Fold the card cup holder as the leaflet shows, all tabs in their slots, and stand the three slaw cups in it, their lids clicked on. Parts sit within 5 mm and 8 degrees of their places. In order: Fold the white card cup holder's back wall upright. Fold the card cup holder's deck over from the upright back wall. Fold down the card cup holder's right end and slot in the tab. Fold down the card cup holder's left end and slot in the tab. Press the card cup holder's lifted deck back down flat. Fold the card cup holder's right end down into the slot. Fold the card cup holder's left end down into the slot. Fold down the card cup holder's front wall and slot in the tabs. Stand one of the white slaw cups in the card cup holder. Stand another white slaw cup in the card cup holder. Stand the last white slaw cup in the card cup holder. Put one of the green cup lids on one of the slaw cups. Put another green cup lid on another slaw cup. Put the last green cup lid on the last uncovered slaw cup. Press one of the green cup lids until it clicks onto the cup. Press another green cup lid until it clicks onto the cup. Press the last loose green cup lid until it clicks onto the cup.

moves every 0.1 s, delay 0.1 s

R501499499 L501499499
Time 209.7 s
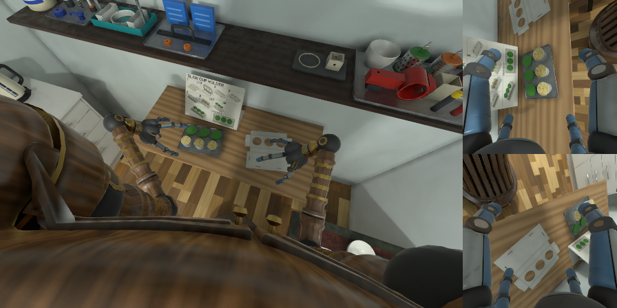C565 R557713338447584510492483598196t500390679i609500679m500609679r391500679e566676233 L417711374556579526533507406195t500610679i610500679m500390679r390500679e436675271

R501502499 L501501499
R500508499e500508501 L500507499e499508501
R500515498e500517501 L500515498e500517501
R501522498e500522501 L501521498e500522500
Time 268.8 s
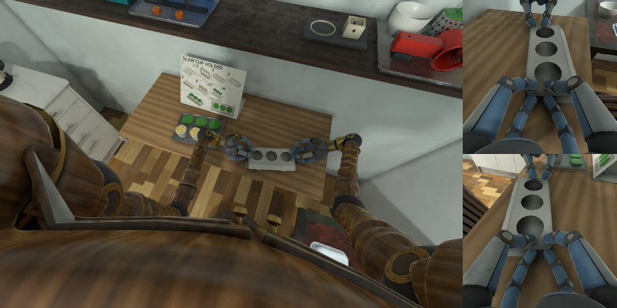C565 R592736360421561506546552572032t500474679i525499679m500525679r475499678e599662269 L523736363580560499538447425031t500526679i525502678m500475679r475500679e446676263

Rt500501499 L502505499502500501500i500494501m503498501
R496505499500500499500i495505498
Rt500502499m503501500 Lt500499500
Li501493501m502499501
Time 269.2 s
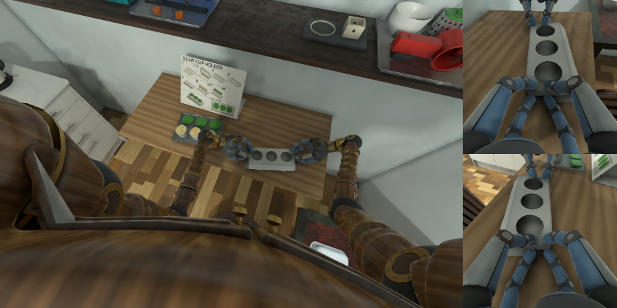C565 R592736361421561508546549574033t500473679i525498678m500525679r474500678e599662268 L523736363580560501539450423033t500526679i525502678m501473679r475500679e446676262

Ri496506499m503502501
R496505499499499498500 L502504499500500503500i501492501
R496503499499500494500t500503499 L501502499500500507500
R498501499498500492500i496507499 L500501500499500508500t500498500i501492501m501500500
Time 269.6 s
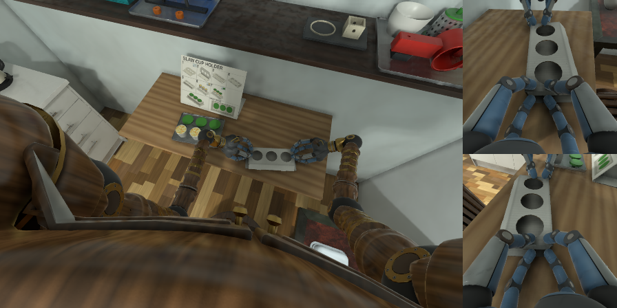C565 R592736361423564508548548574034t500473679i525498678m502526679r474500679e597663267 L523736363578563501541451423034t500526679i525502679m502473680r475500679e446676262

R501499499495500496500m501500500 L497499500496500505500i501492501
R504497499493501500500i496507499m498499499e511493508 L495496501493500501500i501491501m498501499
R505494500492501502500m497499499e513491511 L494494502492500499500
R505493500493501502500t500499500 L495493501493500499500t500500499
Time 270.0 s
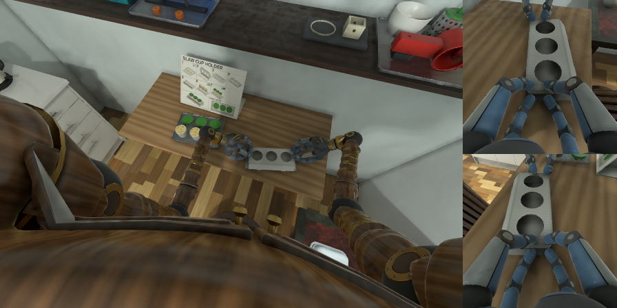C565 R594734360424565503549554569031t500476678i524503679m501526679r474500679e600662268 L522734362576565496542446427031t500525679i527494680m501474679r475500679e446676264

R502495499 L497495499t500501500i499498499
R500497498t500499501i501498500 Li499505499
Ri503495501 Li499507499
hold
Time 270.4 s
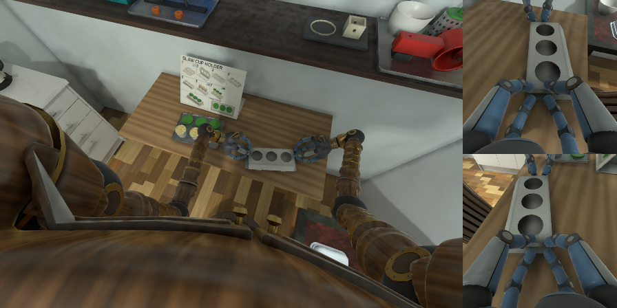C565 R594733359424565501549556567032t500475679i523503678m500526678r474500679e600661269 L521733362576564494542444429032t500526679i526497679m500474679r475500679e446675265

Ri503497501
hold
R500500500 L500501500
hold
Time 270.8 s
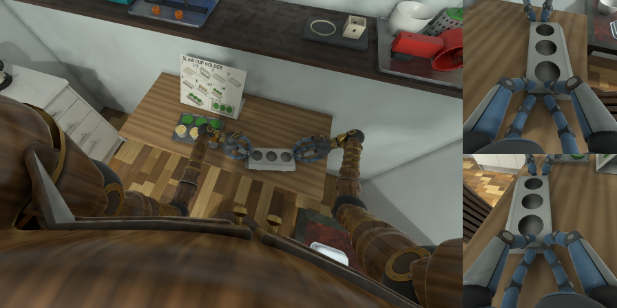C565 R594733360424565501549556567032t500475679i526500679m500526678r474500679e600661269 L521733362576564494542444429032t500526679i525500679m500474679r475500679e446675265

L499500500
hold
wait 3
Re495499507
Re491499509
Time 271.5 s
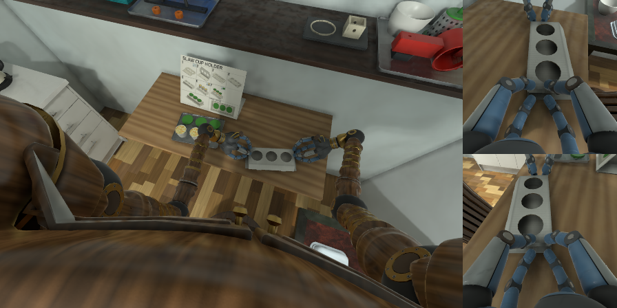C565 R594733360424565501549556567032t500475679i526500679m500526678r474500679e599661270 L521733363576564494542444429032t500526679i526500679m500474679r475500679e446675265

Re492500508
Re493500508
R499499500e493499508
Re493499508
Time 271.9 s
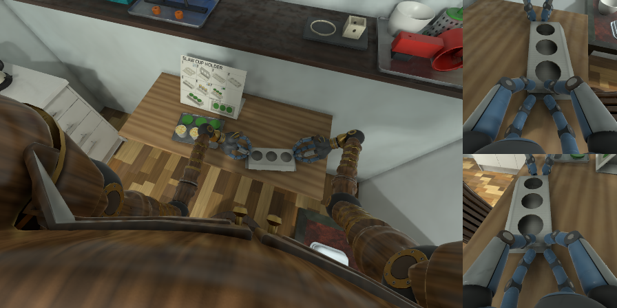C565 R594733360424564502549556567032t500475679i526500679m500526678r474500679e595661272 L521733363576564494542444429032t500526679i526500679m500474679r475500679e446675265

Re493499508
R499497499t500497500i503500500m500503500r498500500 L499498499t500503500i503500500m500498500r497500500
R501487498502500500500t500491500i508500500m500508500r492500500 L497489499502500500500t500508500i509500500m500492500r491500500
R503475498504500500500t500486500i513500500m500514501r487500501 L496479499503499500500t500513500i514500500m500487500r486500500
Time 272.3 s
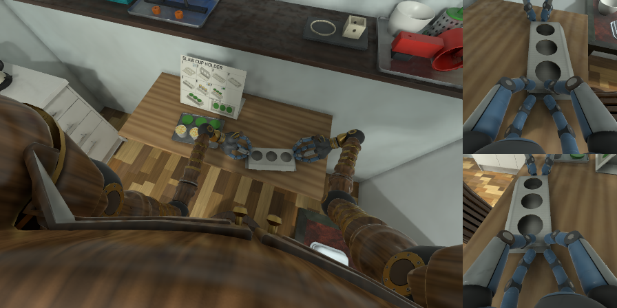C565 R594732360424565502549556567034t500473679i527500679m500527678r473500678e593662272 L521732362576565494542444429034t500527679i527500679m500473679r473500678e446675264

R502466498503501499500t500483500i517500500m500517501r483500501 L500470500500498500500t500513500i514500500m500486500r486500500
R500463497502501498500t500483500i519500500m500518500r482500500 L508468503495496501500
R494472494506502494500t500487500m500514500r486500500 L518478507490493503500
R488483491510504490500 L525490509487490505500
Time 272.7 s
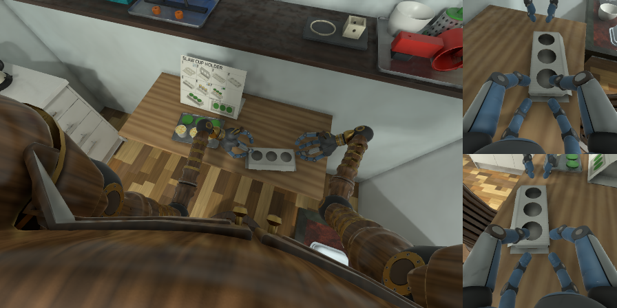C565 R596718359426567507552550569073t500453679i546500679m500546679r455500679e588666266 L523720364575566496547442433062t500541679i541500679m500459679r459500678e447675267

R483490487513506488500 L530495509485488505500
R481494485515507486500 L533495510483486506500
R479498483516508485500i501500500 L536496511482486506500
R479500484517508484500 L536496512482485506500
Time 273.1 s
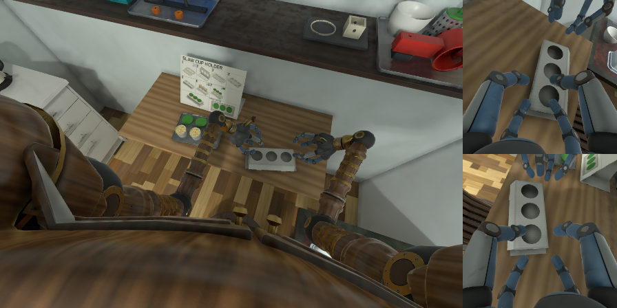C565 R590715354443577528567524571084t500448679i551500679m500552679r449500679e571674244 L537718368570571492562433459064t500542679i542500679m500458679r458500678e450674279

R479500484517508484500 L536497511483486506500
R480500484517508483500 L537501508486488505500
R480500484518508483500 L537506505490491504500
R479500484518508483500e462489434 L532509502495495502500
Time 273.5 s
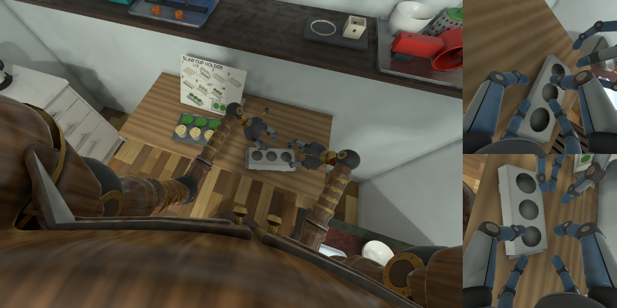C565 R582715349468578553576488564084t500448679i552500679m500552679r449500679e552675218 L554719373566574487573433489064t500542679i542500679m500458679r458500678e456670293

R479501484518509483500e472484431 L527510499
R478502483517509483500e482480432 L520510497
R477502483517508484500e484478439 L514507498
R470506487514506487500e485480455 L508504498
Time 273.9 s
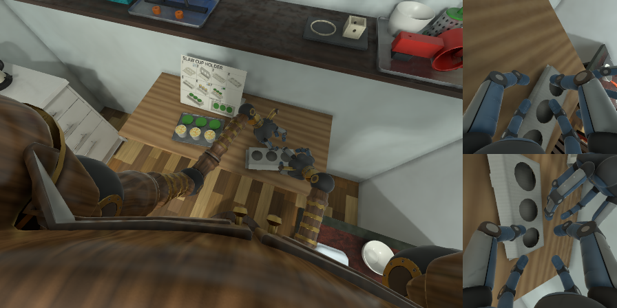C565 R575715343494567574576455548084t500448679i552500679m500552679r449500679e543667190 L565723374565575487574434493064t500542679i542500679m500458679r458500678e460668297

R462512491509504492500e489485471
R462516494e497492483
R469517496502501499500e501497492 L499500500500500500500
R481516498
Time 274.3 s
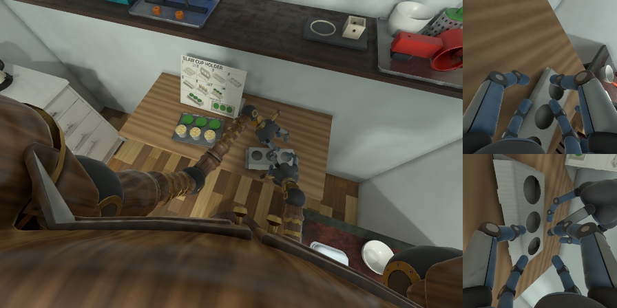C565 R561720340504559581573443538084t500448679i552500679m500552679r449500679e540662181 L566724374566574487574433493064t500542679i542500679m500458679r458500678e461668298

R490515499
R496510498
hold
hold
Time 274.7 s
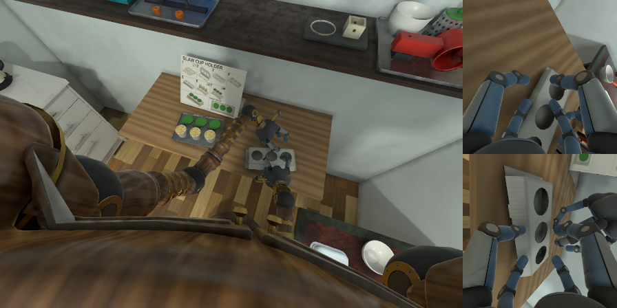C565 R557725339505559581573442538084t500448679i552500679m500552679r449500679e540662181 L566724373565575487574433493064t500542679i542500679m500458679r458500678e460667297

hold
hold
R500500500
L499498499
hold
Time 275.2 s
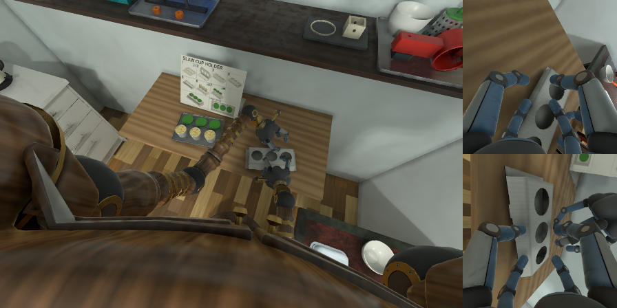C565 R557726340504559581573442538084t500448679i552500679m500552679r449500679e540663181 L566724374565574487574433493064t500542679i542500679m500458679r458500678e460668297

hold
hold
R500502499 L500507496
R500505499 L500514494
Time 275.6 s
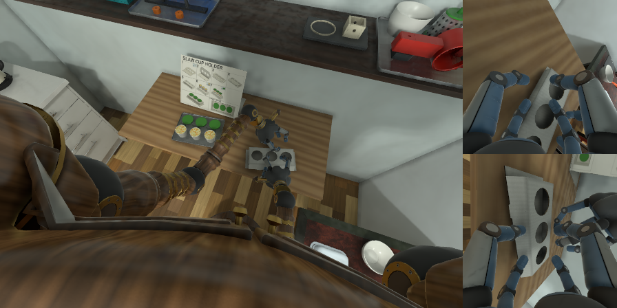C565 R557726339504559581573443538084t500448679i552500679m500552679r449500679e540663182 L566725373565575487574433493064t500542679i542500679m500458679r458500678e460668297

R500507499 L500515494
R499507500 L499512496
R499506500 L499509496
R500505501 L499507497
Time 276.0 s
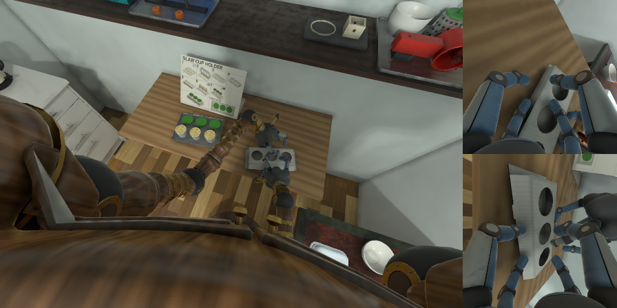C565 R557729340504559581573442538084t500448679i552500679m500552679r449500679e540663182 L566731371565574487574433493064t500542679i542500679m500458679r458500678e460668296

R500504502500499500500 L500504499
R500504502 L500502499
R500503503 Lr500498501
R500501505r499500500 L500501499
